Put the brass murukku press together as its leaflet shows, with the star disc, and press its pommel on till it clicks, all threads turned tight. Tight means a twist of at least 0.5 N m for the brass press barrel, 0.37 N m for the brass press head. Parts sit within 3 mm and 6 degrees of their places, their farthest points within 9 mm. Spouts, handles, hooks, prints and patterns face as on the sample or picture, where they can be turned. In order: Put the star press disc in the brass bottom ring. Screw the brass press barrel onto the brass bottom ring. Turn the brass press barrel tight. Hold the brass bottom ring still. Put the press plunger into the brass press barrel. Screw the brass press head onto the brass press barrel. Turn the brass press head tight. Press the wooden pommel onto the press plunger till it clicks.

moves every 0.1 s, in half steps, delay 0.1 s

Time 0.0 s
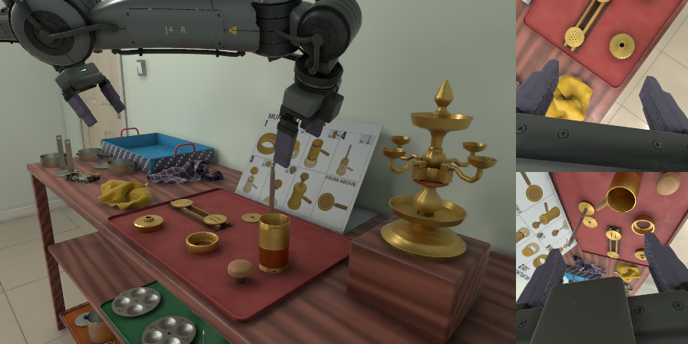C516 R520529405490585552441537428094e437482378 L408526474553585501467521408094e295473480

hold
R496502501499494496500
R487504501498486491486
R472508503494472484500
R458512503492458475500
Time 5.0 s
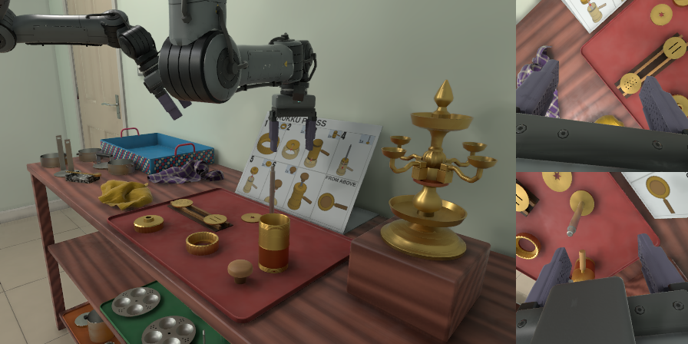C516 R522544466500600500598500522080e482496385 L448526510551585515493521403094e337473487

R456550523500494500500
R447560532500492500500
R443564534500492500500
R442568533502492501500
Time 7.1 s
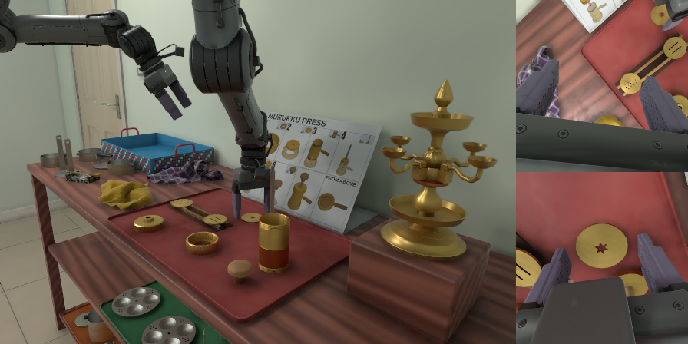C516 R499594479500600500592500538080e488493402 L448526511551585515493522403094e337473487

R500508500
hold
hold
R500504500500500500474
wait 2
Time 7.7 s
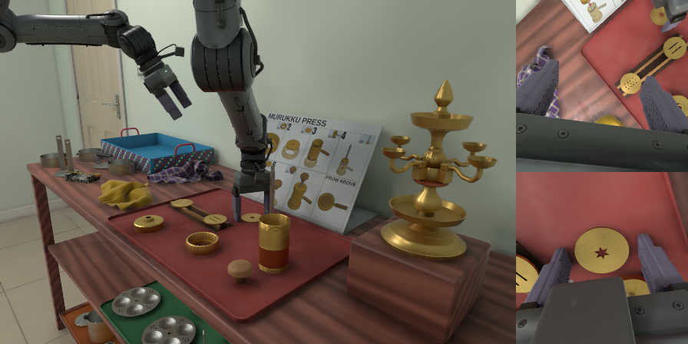C516 R499596479500600500592500538080e488493403 L448526510551585515493521403094e337473487

hold
hold
hold
hold
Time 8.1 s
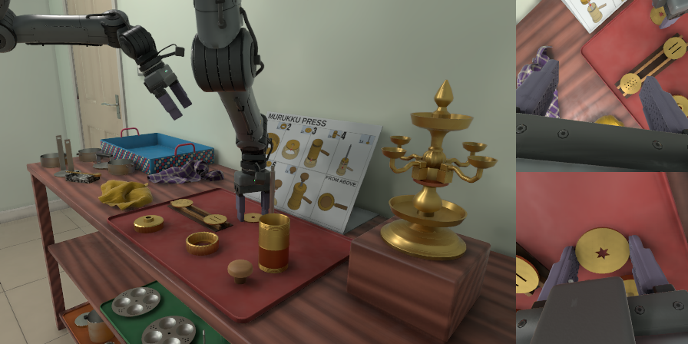C516 R499596480500600500592500538061e488493403 L448526511551585515493521403094e337473487

R499506497500500500492
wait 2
R499492497500496500500
R496478495500488500500
R488458484500464500500
R480448467500436500500
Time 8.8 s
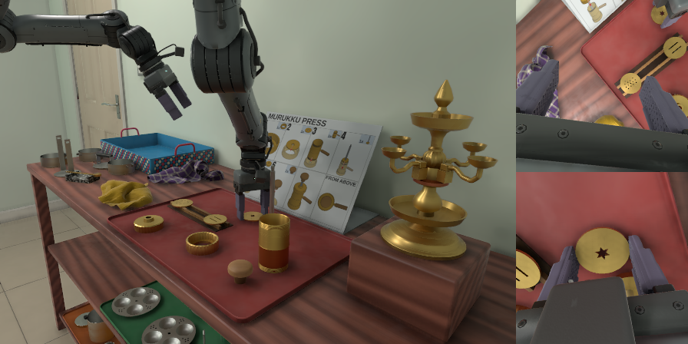C516 R499593479500600500591500542061e488494401 L448526511551585515493521403094e337473487

R468458447500422500500
R459472435500420500500
R454484432500420500500
R456490433499420502500
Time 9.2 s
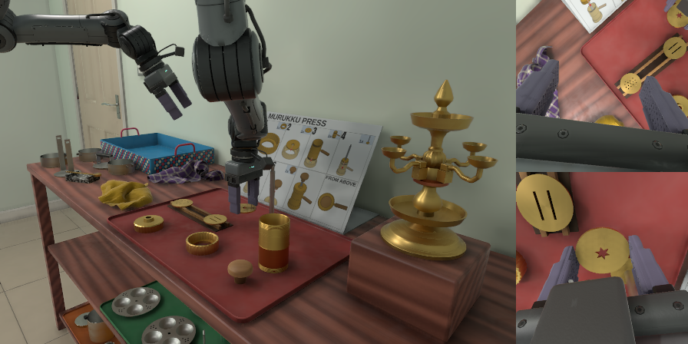C516 R492584469501600501556499583061e492495385 L448526511551585515493521403094e337473487

R456490433499418502500
R455490430499418502500e531490451
R457492431500420500500e536488458
R456494433500422500500
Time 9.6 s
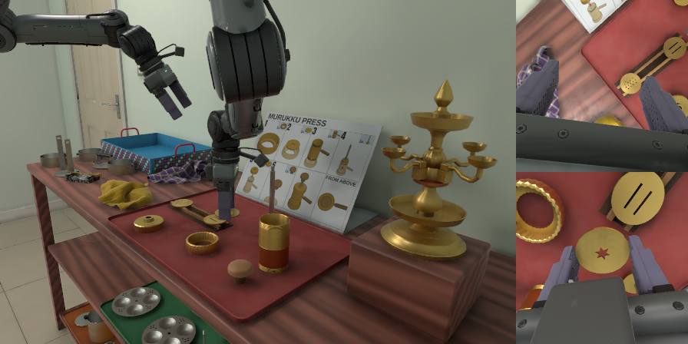C516 R482582453500600500497500600061e499494373 L448526511551585515493521403094e337473487

R457496434500422500500
R460502438499428502500
R471512458499450502500
R486516480500474500500
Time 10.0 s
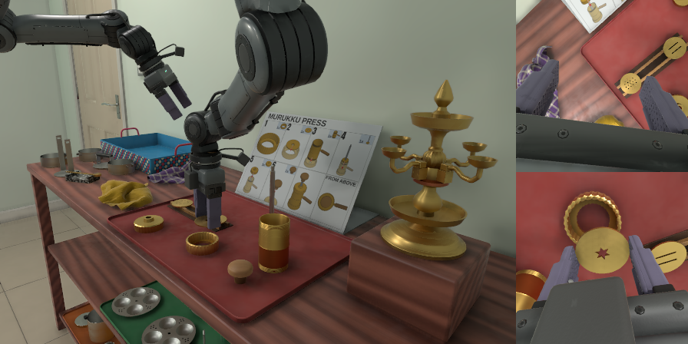C516 R473581439500600500442500581061e510490368 L448526511551585515493521403094e337473487

R497512494500490500500
R498504499
hold
hold
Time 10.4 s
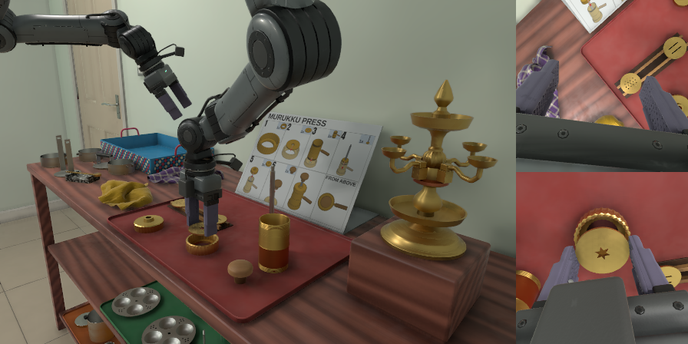C516 R471584436500600500432500573061e513489370 L448526511551585515493521403094e337473487

R500510500
R501520498
R502522501
R502520501
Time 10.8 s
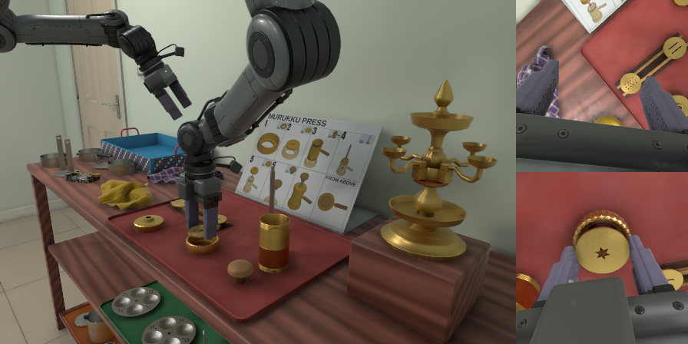C516 R471586436500600500432500574061e513489370 L448526511551585515493522403094e337473487

R499514502
R498508499500500500514
R500504500
hold
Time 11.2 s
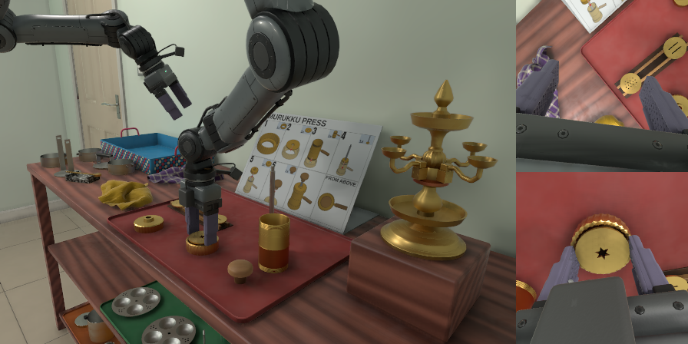C516 R471589436500600500432500573061e513489372 L448526511551585515493522403094e337473487

hold
hold
hold
hold
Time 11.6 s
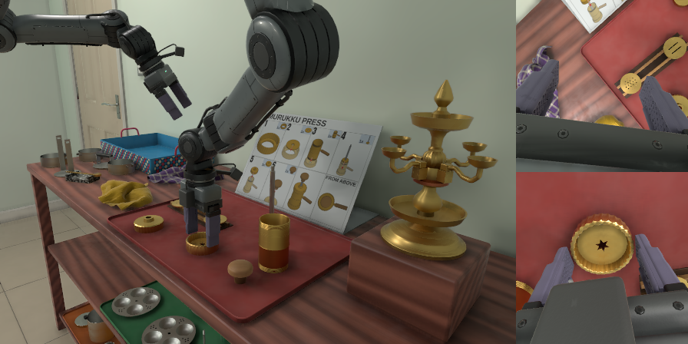C516 R471590436500600500432500574075e513489372 L448526511551585515493521403094e337473487

hold
R500486500500494500507
R500468500500484500500
R500440500500462500500
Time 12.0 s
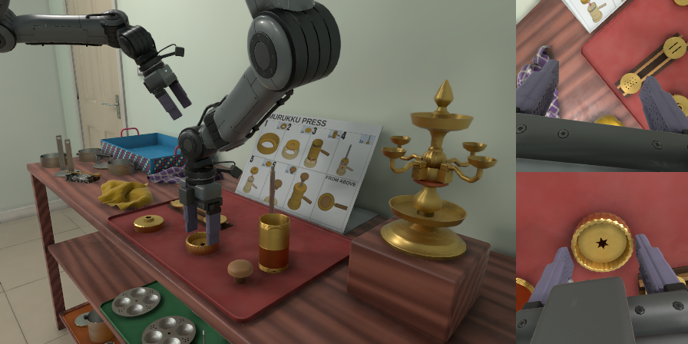C516 R471587436500600500430499571075e513489372 L447526511551585515493521403094e337473487

R504418498500442500500
R527412490500430500500e518490485
R549420480498424499500
R573448466498422499500
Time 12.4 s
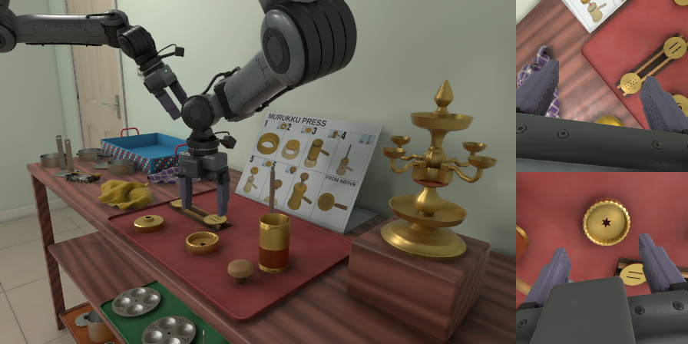C516 R475570434499600501406499534082e518487369 L447526511551585515493521403094e337473487

R592476461498420499500
R601492457498420499500
R598498458500422500500
R593498459500426500500e566428466
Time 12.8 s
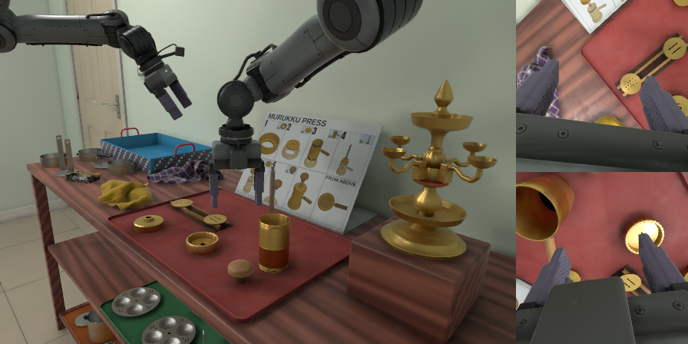C516 R494565426500600500403500474082e534476366 L448526511551585515493522403094e337473487

R584498463499434502500
R562500473499450502500
R540500484500468500500
R517500494
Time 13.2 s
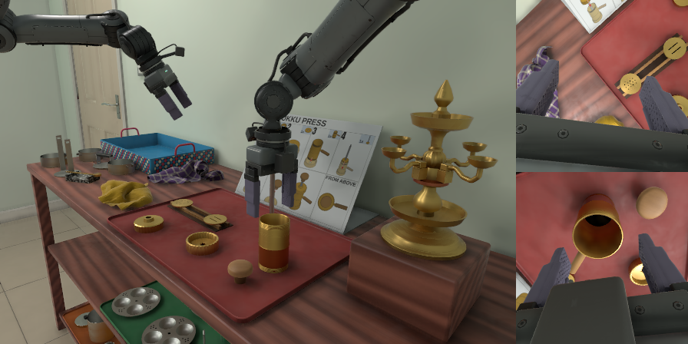C516 R510565419500600499424500435082e546463360 L448526511551585515493521403094e337473487

R505500499500496500500
R500500500
hold
hold
hold
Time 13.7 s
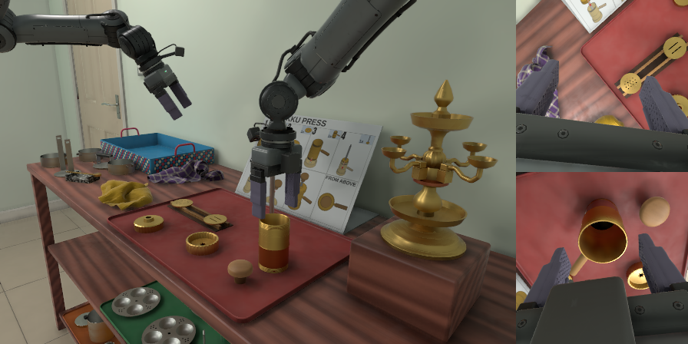C516 R512565418500600500427500432082e547461359 L448526511551585515493521403094e337473487

hold
R498500499
hold
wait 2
R500512500
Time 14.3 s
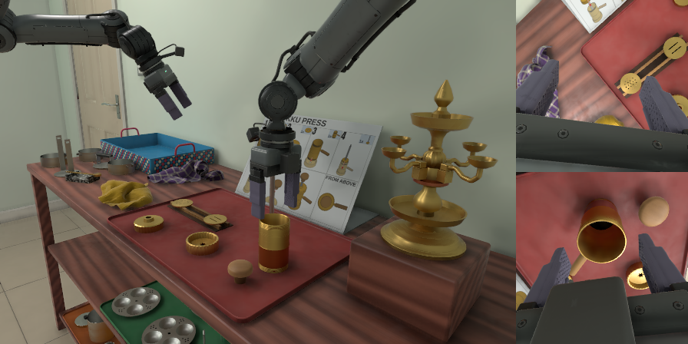C516 R511565418500600500426500432082e547461359 L448526511551585515493521403094e337473487

R500526500
R497534501
R500538500500500500466
R500530500
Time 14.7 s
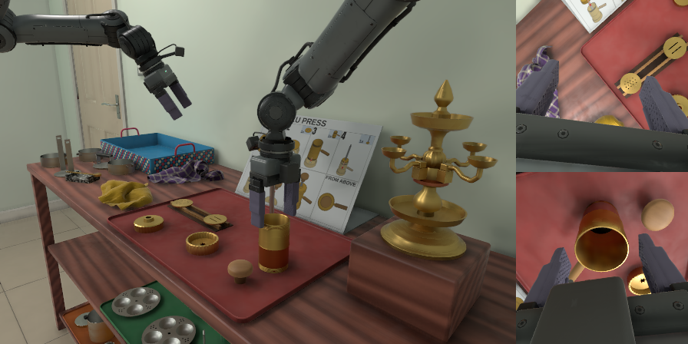C516 R511571418500600499426499432082e546463360 L448526511551585515493521403094e337473487

R500518500
R500508500
hold
hold
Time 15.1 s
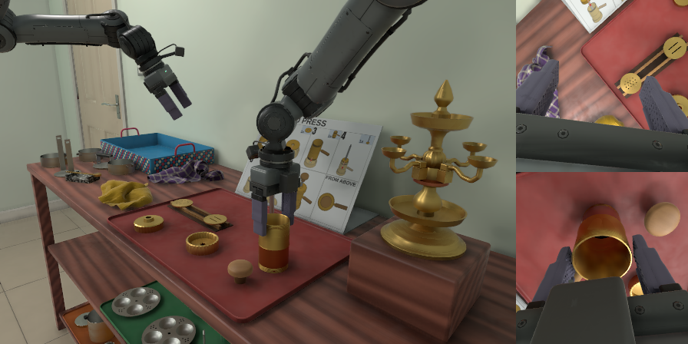C516 R511574418500600500426500432063e544465361 L448526511551585515493522403094e337473487

hold
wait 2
R496488500500502500500
R488474505500506500500
R464466518501516498500
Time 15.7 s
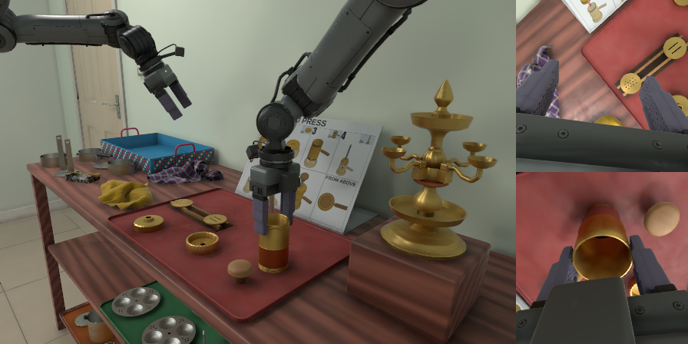C516 R511573418500600499426499433063e544465360 L448526511551585515493521403094e337473487

R438462531501526498500
R415470539502534501500
R410478543502536501500
R409482542500536500500e433564535
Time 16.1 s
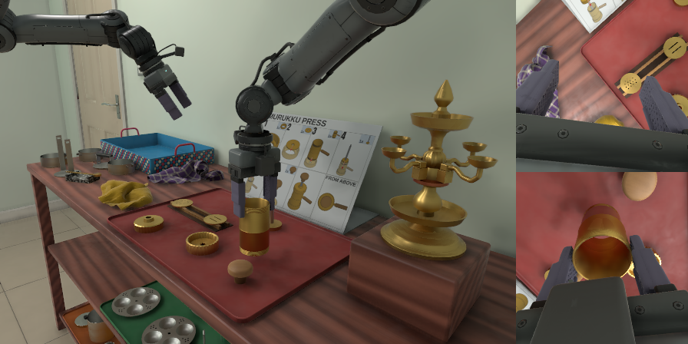C516 R499567424500600500415500447063e540470364 L447526511551585515493522403094e337473487

R409484542500536500500e423564537
R411490539500536500500e423558537
R420494535502532501500e427548534
R447504525502522501500e455528522
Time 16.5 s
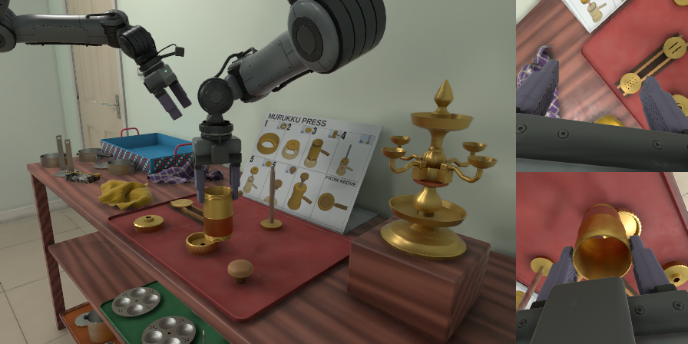C516 R479564433500600500404500473063e524484373 L448526511551585515493521403094e337473487

R474514513500512500500e482510511
R494510503e496500502
R499502502e501498498
Re501500498
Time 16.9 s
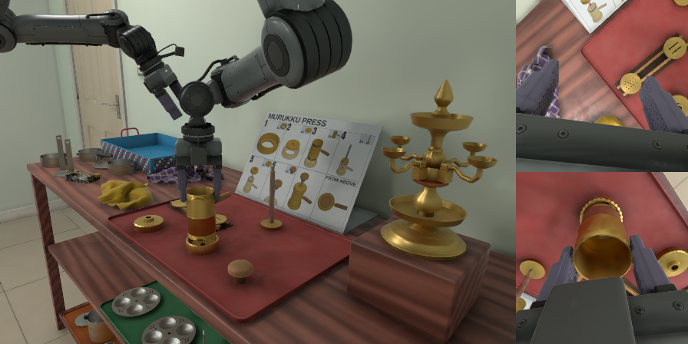C516 R471566436500600500401500484063e518488376 L448526511551585515493522403094e337473487

hold
hold
R500502500
R501506498
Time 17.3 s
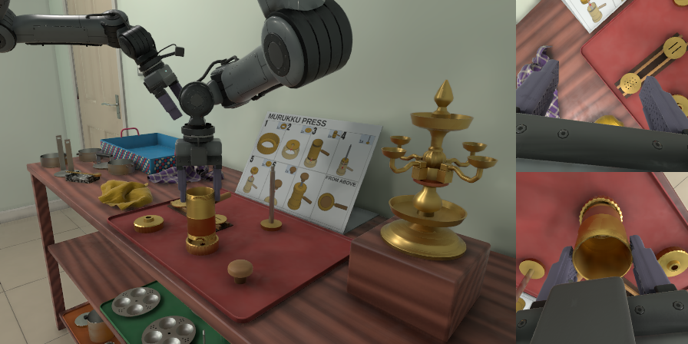C516 R471566436500600500401500484063e518488376 L448526510551585515493521403094e337473487

R503508499
R502506501
R501506503
R500508500
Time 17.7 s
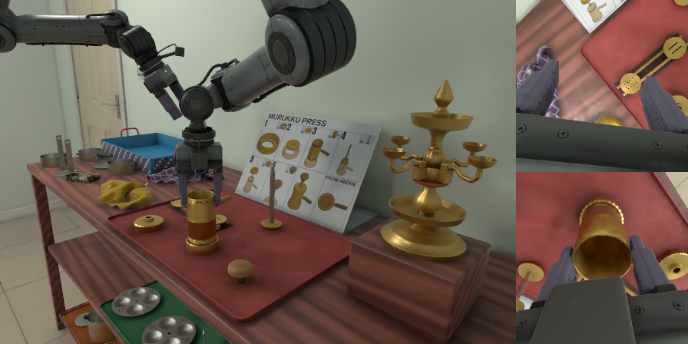C516 R471568436500600500401500483063e519487376 L448526511551585515493522403094e337473487

R500508500
R500508500
R500508500
R500506500
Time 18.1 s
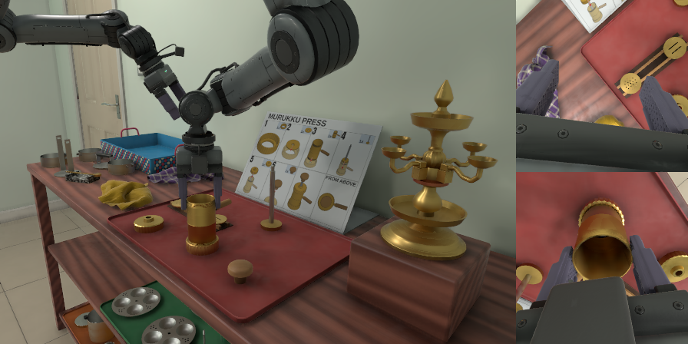C516 R471571436500600500401500483063e520487377 L448526511551585515493522403094e337473487

R500498500
hold
hold
hold
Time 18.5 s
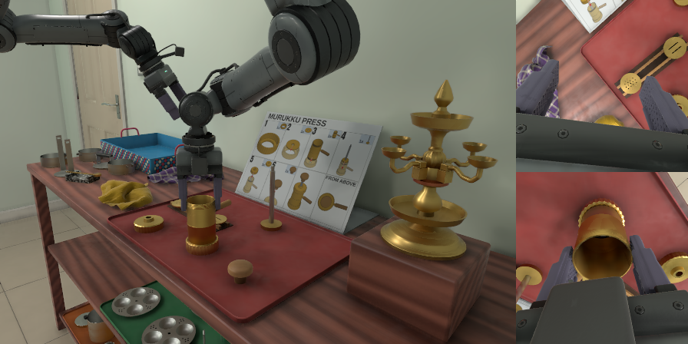C516 R471571436500600500401500483063e520487377 L448526511551585515493521403094e337473487

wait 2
R500498500500502500500 L499500497
R500502500500516500500 L497506489499498497500
R498508499501532498500 L495516476500498496500
R498508499501554498500 L489530455500496493500
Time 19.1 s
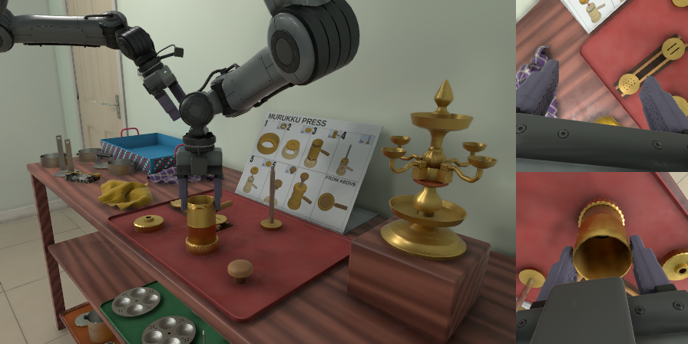C516 R471571436500600500400500492063e520487376 L447527509552584515494521403094e336473486

R498508499501572498500 L484542435498494487500
R498508499501588498500 L482552420497492485500
R497508501500602500500e451512453 L482552416498492483500
R497508501500608500500e446508453 L480554415498492483500
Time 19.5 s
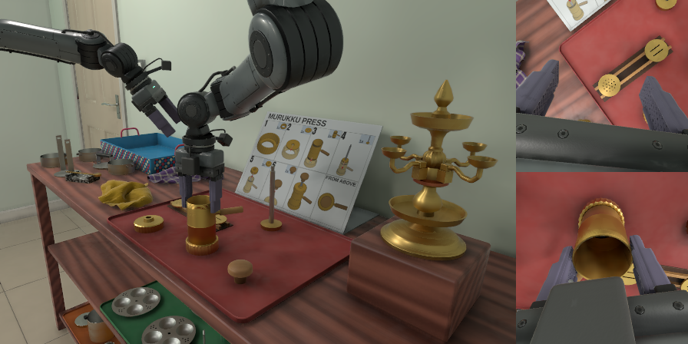C516 R471571436500600500412499548063e513489369 L445537494559579516500520402094e327473474

R498508499500608500500e451504458 L481554417498492483500e473492454
R498508499500608500500e454502464 L482552416498492483500e487486506
R498508499499608502500 L481552417497492485500e502490533
R498508499499608502500 L478552418497492485500e512502523
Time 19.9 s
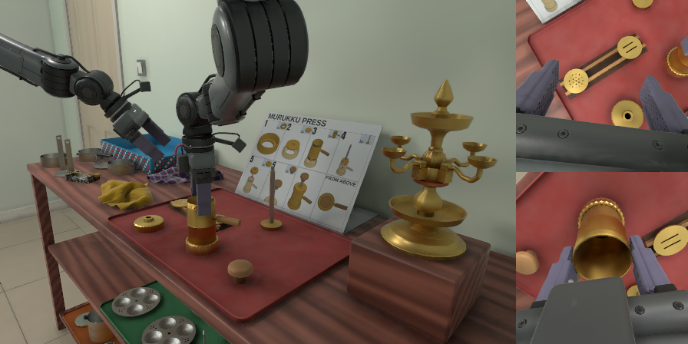C516 R471571436500600501476499597063e502490358 L441549475567572518508517402094e321472466

R498508499499608502500 L479554416497494482500e519516499
R498508499499608502500 L480554415496494484500e519526474
R498508499499608502500 L481552417496494484500e518530453
R498508499501608503500 L483552414496494484500
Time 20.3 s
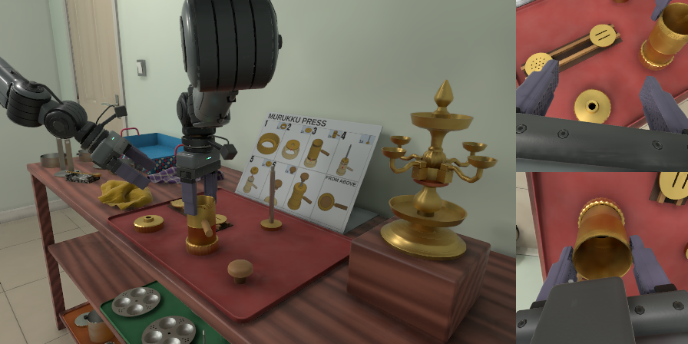C516 R471571436501600500554499584063e494490353 L436561456575563520515513402094e325475467

R498508499501608503500 L480554415496494484500
R498508499501608503500 L482554416496494484500
R497508501502608501500 L486554416496494484500
R497508501502608501500 L512556428496494484500
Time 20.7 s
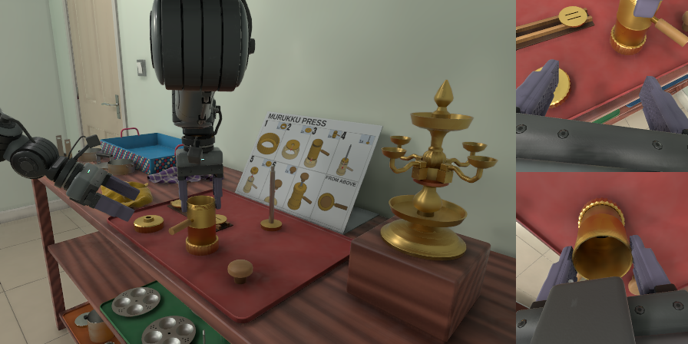C516 R471571436501600500598499517063e487490351 L432573437582553522521508402094e329481452

R498508499502608501500 L538558446495496485500
R500508500502608501500 L563548479495496485500
R498508499502608501500 L571534504495496488500
R500508500502608501500 L559520513497498494500
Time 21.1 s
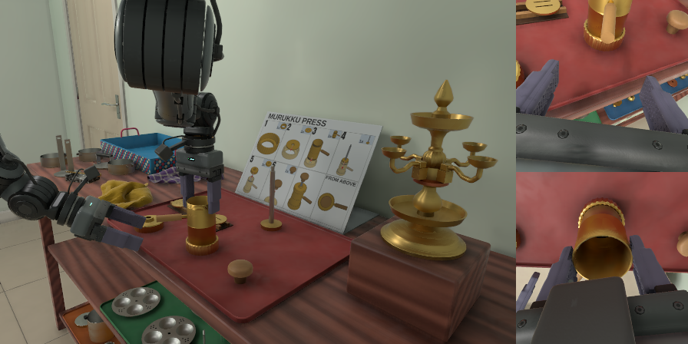C516 R471571436500600499580499440063e478490352 L442584428587544523525501403094e344489438

R499508502503608499500 L535512511
R497508501503608499500e404490526 L513508505
R497508501503608499500e394482531
R498508499502608501500e411480527 L497500501
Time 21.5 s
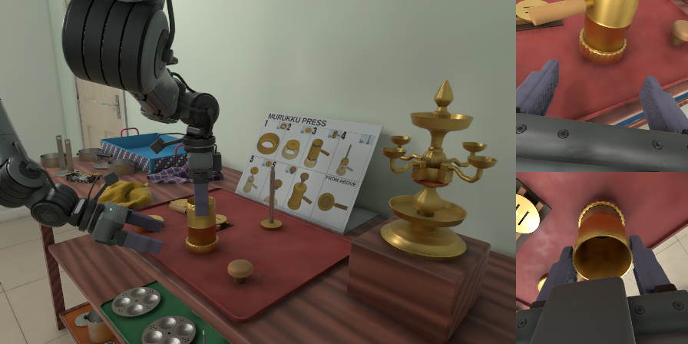C516 R471571436500600499510499400063e464490357 L450586430588542523525500403094e353492436

R498508499502608501500e447486516
R498508499502608501500e476492505
R498508499503608499500e488494500
R498508499501606498500e491496499
